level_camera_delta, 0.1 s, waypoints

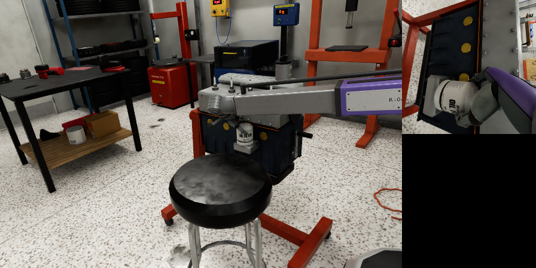R 153 509 1168, 65 76 -2, 3 1 100, 68, tips 14 6 123, 24 89 123, 6 90 123, -8 29 64, -17 31 56. Camera 1300, -4 40 91, 100 9 0

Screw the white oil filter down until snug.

R500500499501500500488t499500500i501500500m500501500r500499500l500500501
